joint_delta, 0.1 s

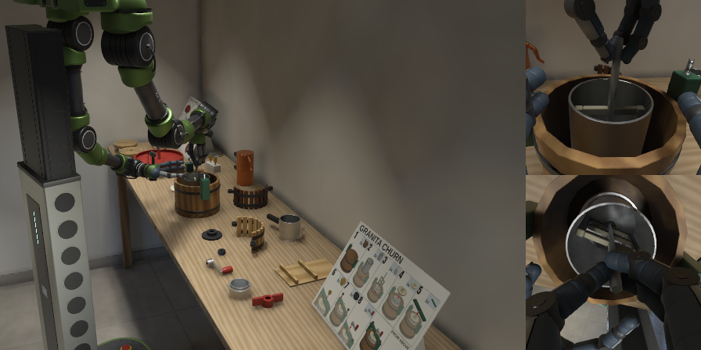R joints -33 28 68 35 -79 113, 536 141 1011, 0 -4 -100, 14 -99 4, 0, tips 0 -10 145, 12 2 144, -12 9 147. L joints 28 -8 69 86 -97 -29, 476 174 982, 87 -50 0, -50 -87 0, 113, tips 0 66 145, 12 -64 147, -12 -64 147. Torso joints 816. Base. Camera -643 -1705 1753, 60 72 -34, 77 -64 2

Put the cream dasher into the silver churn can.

R497505492494501502500t500507497i500499500m500488495 L500500500500500500501t500501500i500500500m500500500 B500500500
